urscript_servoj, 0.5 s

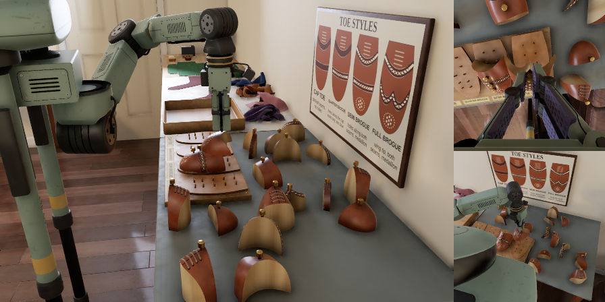R joints -72 115 61 125 54 97 -43, 552 -3 997, 1 1 -100, -31 -95 -1, 9. Torso joints 593. Base. Camera 309 -907 1312, 25 89 -39, 96 -28 -1
servoj([-1.2527, 2.0047, 1.0697, 2.1758, 0.9457, 1.6926, -0.7545])
rq_move(236)
set_torso([0.593])
set_base([0.000, 0.000, 0.0000])

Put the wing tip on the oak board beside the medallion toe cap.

servoj([-1.3687, 1.8895, 1.1061, 2.4534, 1.0145, 1.5989, -1.0289])
rq_move(255)
set_base([0.000, 0.000, -0.0001])
